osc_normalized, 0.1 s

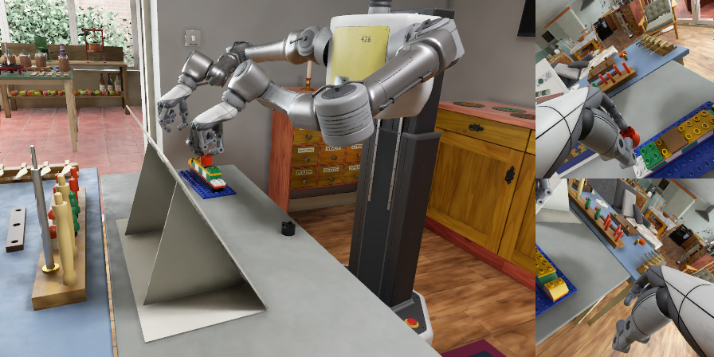R 549 -380 114, 0 0 -100, 98 20 0, 15, tips 16 29 122, 18 72 123, 7 47 80, -11 44 71. L 568 -81 111, 0 -6 -100, -100 9 -1, 5, tips 17 -35 122, 18 -65 124, 7 -48 69, -11 -46 61. Base. Camera 985 863 414, -52 -79 -33, -85 53 5

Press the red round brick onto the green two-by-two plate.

[0.000, 0.000, 0.000, 0.000, 0.000, 0.000, 0.72, 0.000, 0.000, 0.000, 0.000, 0.000, 0.000, 0.000, 0.000, 0.000, 0.000, 0.000, 0.000, -0.033, -0.017, -0.019, 0.000, 0.000, 0.000, 1.00, -0.006, 0.000, 0.000, 0.000, 0.000, 0.000, 0.000, 0.000, 0.000, 0.000, 0.000, 0.000, 0.000, 0.000, 0.000]
